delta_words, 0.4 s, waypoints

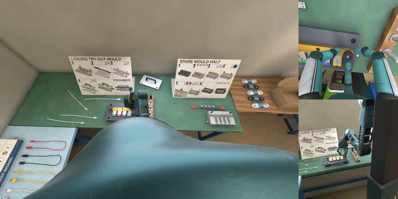R -111 763 325, 0 100 0, 92 0 -40, 42, tips 0 -31 153, 25 14 152, -25 14 152. Base. Camera 821, 0 89 46, 100 0 0

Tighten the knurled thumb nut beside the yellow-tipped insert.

R left 1 ccw 29 close 12t500509501i494496500m506496501 B500500500
